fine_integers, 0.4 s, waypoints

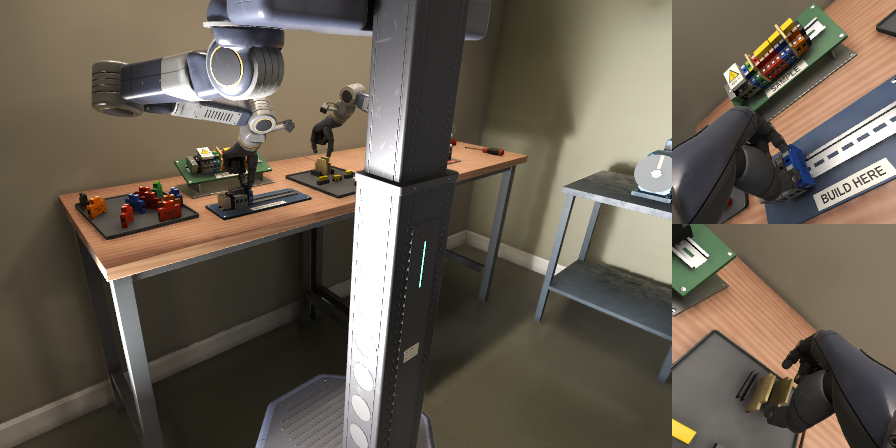R 542 -326 911, 3 1 -100, 99 12 3, 32, tips 15 14 124, 15 80 125, 6 44 74, -10 40 66, -21 39 60. L 416 48 893, 4 0 -100, -100 0 -4, 12, tips 15 -27 124, 15 -64 125, 6 -44 66, -10 -41 59, -22 -41 54. Base. Camera -579 570 1235, 70 -60 -39, -65 -76 3
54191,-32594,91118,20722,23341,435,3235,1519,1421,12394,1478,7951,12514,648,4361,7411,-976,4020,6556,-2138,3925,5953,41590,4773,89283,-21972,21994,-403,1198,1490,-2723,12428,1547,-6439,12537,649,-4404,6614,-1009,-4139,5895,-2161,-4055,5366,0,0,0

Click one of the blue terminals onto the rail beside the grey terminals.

54185,-32498,91195,20783,23279,559,3187,1525,1431,12395,1473,7955,12516,649,4362,7422,-982,3935,6495,-2132,3951,5954,41719,4926,89283,-21972,21992,-401,0,1586,-3531,12223,1647,-5688,12336,641,-4404,6592,-1006,-4250,5804,-2163,-4057,5264,61,-19,3
